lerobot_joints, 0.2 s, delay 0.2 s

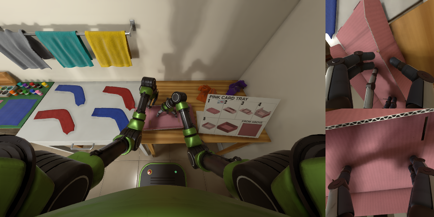R joints -15 12 97 38 -96 113, 517 -33 16, 0 -1 -100, 2 -100 1, 126, tips 0 -76 145, 12 74 147, -12 74 147. L joints -15 26 85 6 -94 163, 580 95 53, -31 20 -93, 78 -51 -37, 31, tips 0 30 137, 12 -18 131, -12 -17 130. Torso joints 557. Base. Head 0 57. Camera 100 0 769, 54 0 -84, 0 -100 0
{"right_j1.pos": -15.2, "right_j2.pos": 12.5, "right_j3.pos": 97.0, "right_j4.pos": 38.4, "right_j5.pos": -96.3, "right_j6.pos": 112.7, "right_grip.pos": 100, "right_thumb_x.pos": 0.0, "right_thumb_y.pos": -75.6, "right_thumb_z.pos": 145.3, "right_index_x.pos": 11.5, "right_index_y.pos": 74.1, "right_index_z.pos": 146.5, "right_middle_x.pos": -11.5, "right_middle_y.pos": 74.4, "right_middle_z.pos": 146.7, "left_j1.pos": -14.7, "left_j2.pos": 26.1, "left_j3.pos": 85.0, "left_j4.pos": 5.9, "left_j5.pos": -93.8, "left_j6.pos": 162.8, "left_grip.pos": 24, "left_thumb_x.pos": 0.0, "left_thumb_y.pos": 30.4, "left_thumb_z.pos": 136.8, "left_index_x.pos": 11.5, "left_index_y.pos": -17.7, "left_index_z.pos": 130.9, "left_middle_x.pos": -11.5, "left_middle_y.pos": -17.4, "left_middle_z.pos": 130.1, "t1.pos": 556.9, "forward.pos": 0.0, "left.pos": 0.0, "turn_left.pos": 0.0, "pan.pos": 0.0, "tilt.pos": 57.4}

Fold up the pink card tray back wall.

{"right_j1.pos": -15.5, "right_j2.pos": 12.2, "right_j3.pos": 96.0, "right_j4.pos": 37.1, "right_j5.pos": -95.3, "right_j6.pos": 112.9, "right_grip.pos": 93, "right_thumb_x.pos": 0.0, "right_thumb_y.pos": -65.4, "right_thumb_z.pos": 149.0, "right_index_x.pos": 11.5, "right_index_y.pos": 69.5, "right_index_z.pos": 148.5, "right_middle_x.pos": -11.5, "right_middle_y.pos": 69.5, "right_middle_z.pos": 148.9, "left_j1.pos": -10.7, "left_j2.pos": 29.9, "left_j3.pos": 84.1, "left_j4.pos": 10.0, "left_j5.pos": -93.8, "left_j6.pos": 156.2, "left_grip.pos": 20, "left_thumb_x.pos": 0.0, "left_thumb_y.pos": 22.9, "left_thumb_z.pos": 131.3, "left_index_x.pos": 11.5, "left_index_y.pos": -17.6, "left_index_z.pos": 131.0, "left_middle_x.pos": -11.5, "left_middle_y.pos": -17.7, "left_middle_z.pos": 130.3, "t1.pos": 556.6, "forward.pos": 0.0, "left.pos": 0.1, "turn_left.pos": 0.0, "pan.pos": 0.0, "tilt.pos": 57.4}
